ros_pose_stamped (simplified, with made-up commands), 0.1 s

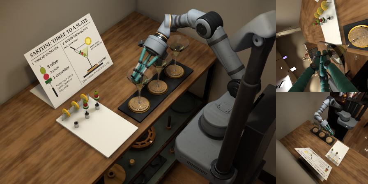R 469 24 215, -1 87 -50, 42 -45 -79, 9. Camera -268 945 1369, 42 -54 -73, -78 -62 1
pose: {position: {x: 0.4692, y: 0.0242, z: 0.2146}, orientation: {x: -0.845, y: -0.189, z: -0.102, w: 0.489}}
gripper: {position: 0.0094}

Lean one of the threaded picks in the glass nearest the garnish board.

pose: {position: {x: 0.4687, y: 0.0253, z: 0.2116}, orientation: {x: -0.846, y: -0.190, z: -0.102, w: 0.489}}
gripper: {position: 0.0087}
